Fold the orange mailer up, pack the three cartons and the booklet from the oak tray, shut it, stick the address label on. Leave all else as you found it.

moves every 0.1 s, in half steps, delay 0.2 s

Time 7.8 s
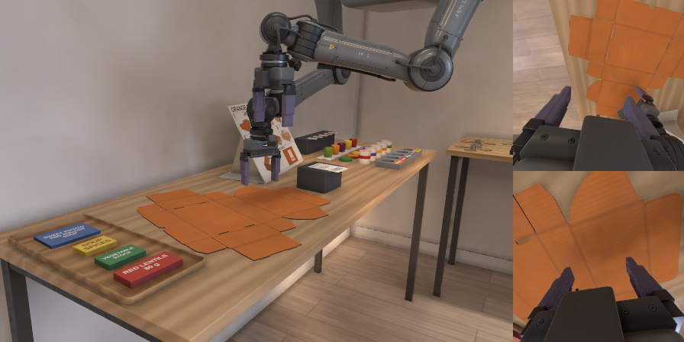C515 R506589549500600500587500550094e568506609 L511538501500600500438500579094e598505493

hold
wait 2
B502499492
B505498477
B509496461
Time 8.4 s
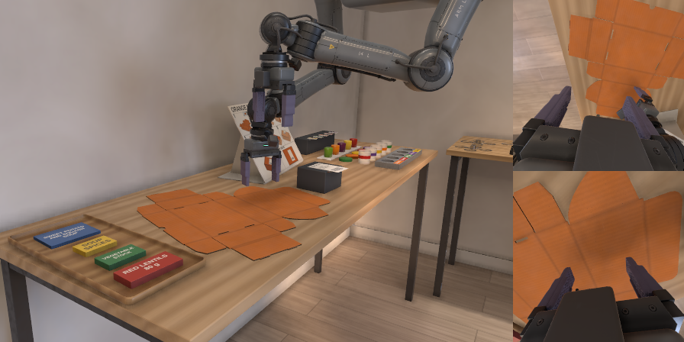C515 R506589550500600500587500549094e568505609 L510538501500600500439500579094e598505493

B513495448
B516495438
B517494433
B517494431
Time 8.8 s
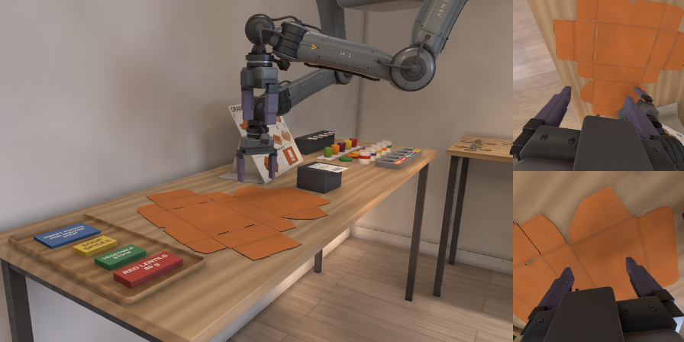C515 R501589564500600500594500533094e572505611 L497538515500600500454500589094e584505492

B516494434
B514494441
B511495453
B508497466
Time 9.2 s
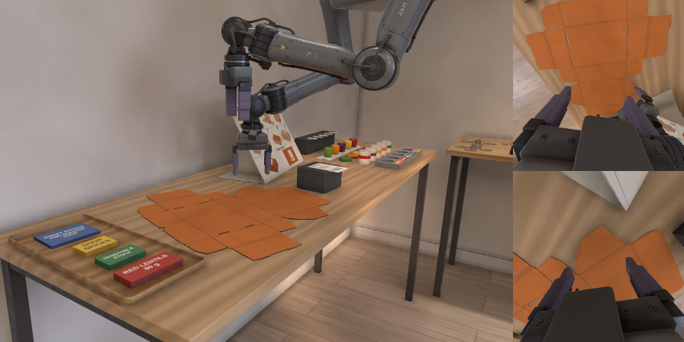C515 R498589579500600500599500516094e578505612 L486538531500600500470500595094e565504493

B505499482
hold
hold
hold
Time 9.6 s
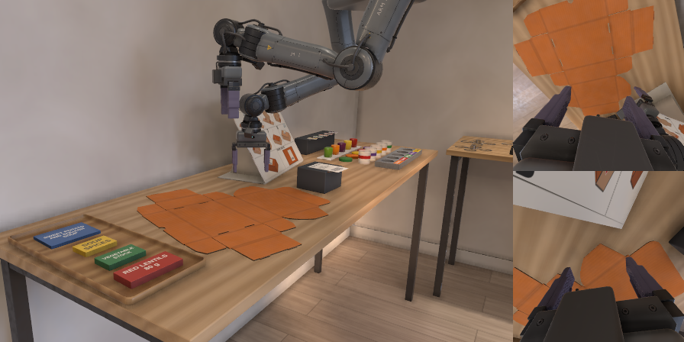C515 R498589584500600500600500510094e579505613 L483538538500600500476500597094e559504495

hold
hold
R500506500500500500460 L502518486500516500460
R500512500500500500460 L503536473500530500460
R502514499500500500460 L505546469500536500460
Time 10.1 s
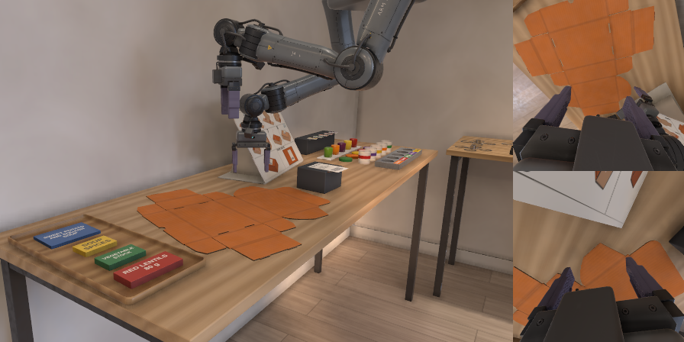C515 R498589584500600500600500510094e579506613 L483538537500600500478500597094e561505494

R502514499 L502544469500538500500
R501514502500500500460 L504544468500538500500
R501514502500500500460 L504544468500536500500
R500512500500500500460 L505544469500536500500
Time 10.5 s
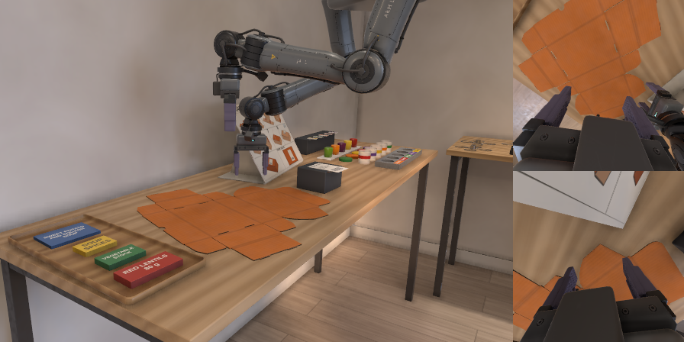C515 R498592584500600500600500510069e578506612 L484548531500600500505500600094e566506493

R500512500500500500460 L502544469500536500500
R502512499500500500460 L502544469500536500460
R502512499500500500467 L504544468500538500460
R500512500 L504542468500538500460
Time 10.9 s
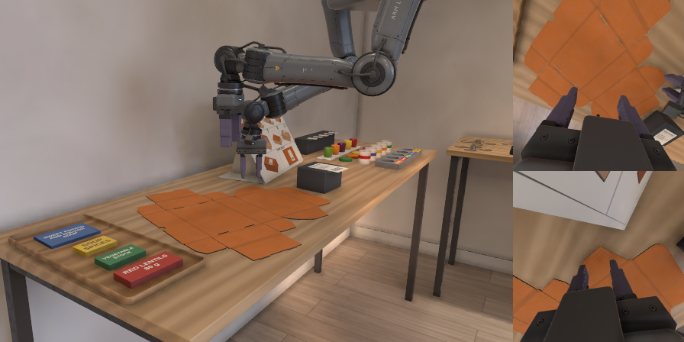C515 R498595584500600500600500510019e578506612 L485559523501600500536500593051e569507492

R500512500 L504544468500536500463
R500512500 L502544469501536502500
R500512500 L502544469501536502500
R500510500 L504544468498536501500
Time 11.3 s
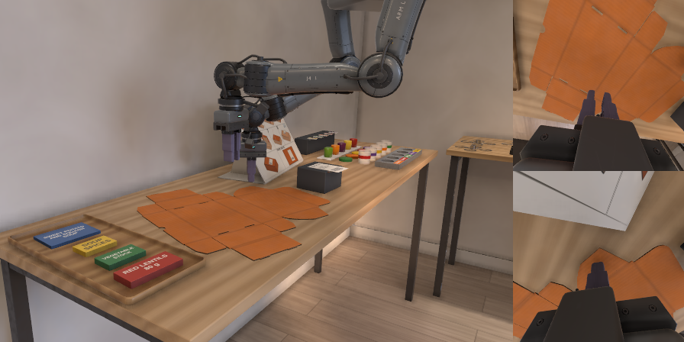C515 R498598584500600500600500510000e577506612 L485569516500600500561500579000e571508489

R500508500 L504544468498538501500
R500508500 L502542469500538500500
R500508500 L502542469500536500500
R500508500 L502542469500536500500
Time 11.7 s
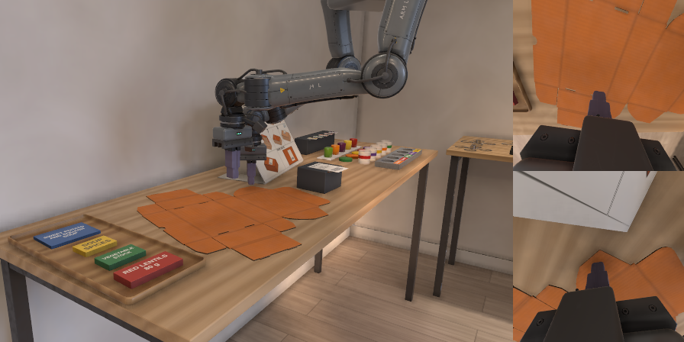C515 R498600584500600500600500510000e576507611 L486577510500600500579500561000e571508484

R500508500 L504544468500536500500
R500508500 L504544468500536500500
R500506500 L504544470500538500500
R500506500 L504546470500538500500
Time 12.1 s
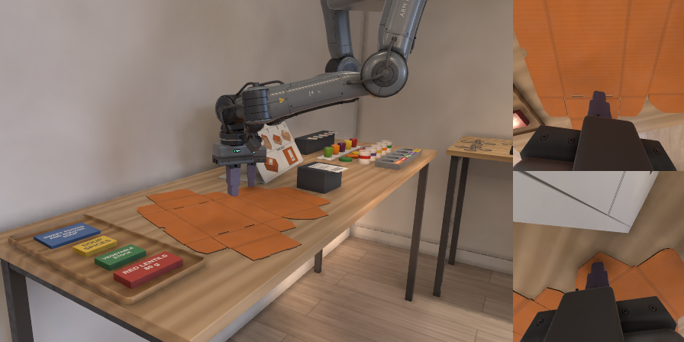C515 R498602584500600500600500510000e575507611 L487587503500600500593500537000e568507478

R500506500 L504546470500534500500
R500506500 L503546480500522500500
R500506500 L500542490
R498506501 L499534498501502502500
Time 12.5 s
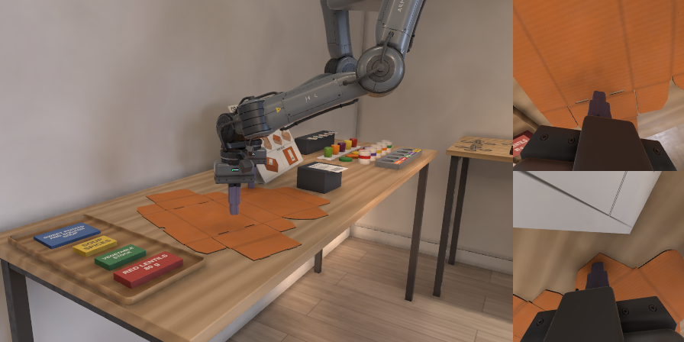C515 R499603584500600500600500510000e575507611 L488597496500600499599500512000e564505472

R500506500 L498526501
L501514502
hold
hold
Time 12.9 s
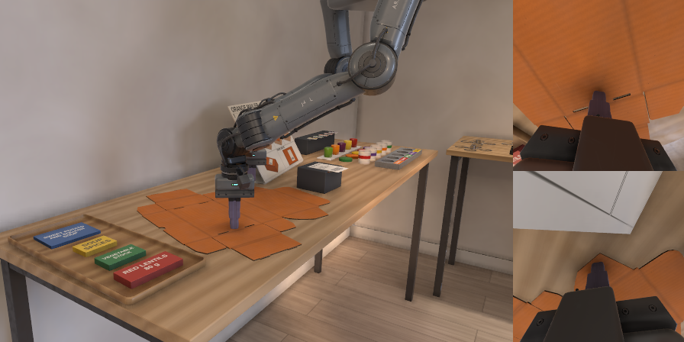C515 R498604584500600500600500510000e574507611 L488604496500600500600500510000e561505472

R492506499500494500500 L509506499500494500500
R478506496500484500500 L524506493500484500500
R465506493500478500500 L539506489502478499500
R466506490500478500500 L545506490500476497500
